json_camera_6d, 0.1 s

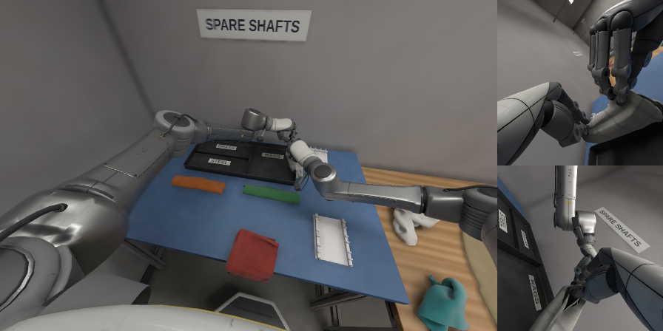R 189 -61 727, 8 -8 99, -51 -86 -3, 0, tips 17 44 135, 27 56 136, 8 55 137, -11 51 132. L 207 -124 799, 48 47 74, -87 35 34, 0, tips 16 -38 133, 25 -50 134, 6 -50 135, -11 -51 131. Base. Head 12 46. Camera 634, 0 -69 -72
{"right": {"position": [0.189, -0.061, 0.727], "rotation": [-0.854, 0.508, 0.114, -0.514, -0.857, -0.027], "gripper": 0.000, "thumb": [0.017, 0.044, 0.135], "index": [0.027, 0.056, 0.136], "middle": [0.008, 0.055, 0.137], "ring": [-0.011, 0.051, 0.132]}, "left": {"position": [0.207, -0.124, 0.799], "rotation": [0.097, 0.813, -0.574, -0.874, 0.346, 0.342], "gripper": 0.000, "thumb": [0.016, -0.038, 0.133], "index": [0.025, -0.050, 0.134], "middle": [0.006, -0.050, 0.135], "ring": [-0.011, -0.051, 0.131]}, "base": [0.000, 0.000, 0.000], "head": [0.209, 0.802]}

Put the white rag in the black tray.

{"right": {"position": [0.170, -0.058, 0.736], "rotation": [-0.826, 0.555, 0.102, -0.558, -0.830, -0.004], "gripper": 0.000, "thumb": [0.024, 0.087, 0.111], "index": [0.019, 0.031, 0.123], "middle": [0.005, 0.039, 0.128], "ring": [-0.011, 0.051, 0.132]}, "left": {"position": [0.189, -0.122, 0.809], "rotation": [0.099, 0.817, -0.567, -0.867, 0.351, 0.353], "gripper": 0.000, "thumb": [0.020, -0.073, 0.115], "index": [0.018, -0.030, 0.123], "middle": [0.006, -0.040, 0.128], "ring": [-0.011, -0.052, 0.131]}, "base": [0.000, 0.000, 0.000], "head": [0.209, 0.801]}
